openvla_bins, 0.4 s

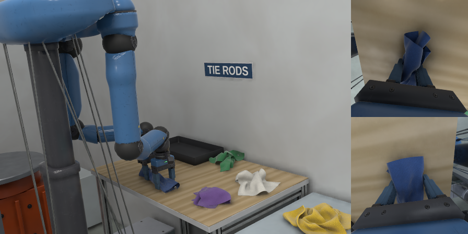R -46 293 1793, 9 97 21, -80 20 -56, 69. L -115 276 1910, 10 97 22, 80 -21 57, 35. Base. Camera 1544, -9 -97 -22

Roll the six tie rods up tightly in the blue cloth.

128 128 128 128 128 128 158 126 129 127 128 128 128 79 128 128 128
